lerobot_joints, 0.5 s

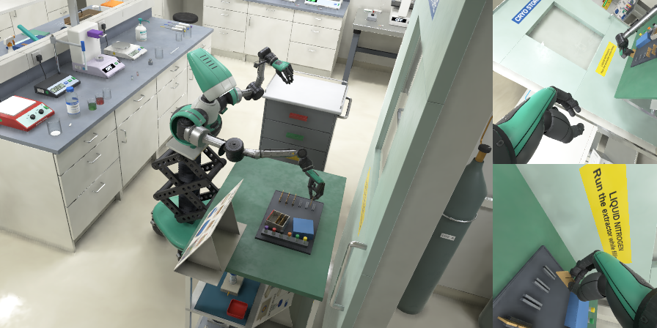R joints 98 12 -71 36 35 -68 12, 788 -240 86, 4 -50 -87, 100 7 1, 0, tips 15 41 124, 24 53 125, 6 54 125, -10 41 57, -22 41 52. L joints 62 66 18 123 84 -93 -3, 424 331 382, 60 6 -80, -70 53 -48, 20, tips 15 -29 124, 24 -65 125, 7 -64 125, -10 -40 67, -22 -39 60. Torso joints 177. Base. Camera 990 -1858 1386, -27 77 -58, 92 39 9
{"right_j1.pos": 98.1, "right_j2.pos": 12.4, "right_j3.pos": -70.7, "right_j4.pos": 35.6, "right_j5.pos": 35.3, "right_j6.pos": -68.2, "right_j7.pos": 12.5, "right_grip.pos": 0, "right_thumb_x.pos": 14.9, "right_thumb_y.pos": 40.7, "right_thumb_z.pos": 123.8, "right_index_x.pos": 23.8, "right_index_y.pos": 53.4, "right_index_z.pos": 124.8, "right_middle_x.pos": 5.9, "right_middle_y.pos": 53.6, "right_middle_z.pos": 125.0, "right_ring_x.pos": -9.8, "right_ring_y.pos": 41.2, "right_ring_z.pos": 57.2, "right_little_x.pos": -21.6, "right_little_y.pos": 41.1, "right_little_z.pos": 51.8, "left_j1.pos": 61.7, "left_j2.pos": 65.9, "left_j3.pos": 18.1, "left_j4.pos": 123.0, "left_j5.pos": 83.9, "left_j6.pos": -93.4, "left_j7.pos": -3.4, "left_grip.pos": 21, "left_thumb_x.pos": 15.2, "left_thumb_y.pos": -28.9, "left_thumb_z.pos": 124.5, "left_index_x.pos": 23.8, "left_index_y.pos": -64.6, "left_index_z.pos": 124.9, "left_middle_x.pos": 6.6, "left_middle_y.pos": -63.9, "left_middle_z.pos": 125.4, "left_ring_x.pos": -9.9, "left_ring_y.pos": -40.0, "left_ring_z.pos": 66.6, "left_little_x.pos": -21.5, "left_little_y.pos": -38.6, "left_little_z.pos": 59.9, "t1.pos": 177.5, "forward.pos": 0.0, "left.pos": 0.0, "turn_left.pos": 0.0}

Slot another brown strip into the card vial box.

{"right_j1.pos": 99.1, "right_j2.pos": 27.8, "right_j3.pos": -69.2, "right_j4.pos": 47.7, "right_j5.pos": 42.1, "right_j6.pos": -87.5, "right_j7.pos": 3.2, "right_grip.pos": 0, "right_thumb_x.pos": 16.0, "right_thumb_y.pos": 49.9, "right_thumb_z.pos": 120.7, "right_index_x.pos": 22.7, "right_index_y.pos": 48.7, "right_index_z.pos": 123.1, "right_middle_x.pos": 5.6, "right_middle_y.pos": 49.0, "right_middle_z.pos": 122.8, "right_ring_x.pos": -10.8, "right_ring_y.pos": 43.7, "right_ring_z.pos": 55.4, "right_little_x.pos": -21.2, "right_little_y.pos": 40.9, "right_little_z.pos": 51.8, "left_j1.pos": 61.6, "left_j2.pos": 65.8, "left_j3.pos": 18.2, "left_j4.pos": 123.1, "left_j5.pos": 83.9, "left_j6.pos": -93.5, "left_j7.pos": -3.4, "left_grip.pos": 21, "left_thumb_x.pos": 15.2, "left_thumb_y.pos": -29.7, "left_thumb_z.pos": 124.0, "left_index_x.pos": 23.9, "left_index_y.pos": -64.4, "left_index_z.pos": 124.7, "left_middle_x.pos": 6.6, "left_middle_y.pos": -64.1, "left_middle_z.pos": 125.5, "left_ring_x.pos": -10.8, "left_ring_y.pos": -40.2, "left_ring_z.pos": 66.1, "left_little_x.pos": -21.3, "left_little_y.pos": -38.6, "left_little_z.pos": 59.9, "t1.pos": 177.7, "forward.pos": 0.0, "left.pos": 0.0, "turn_left.pos": 0.0}
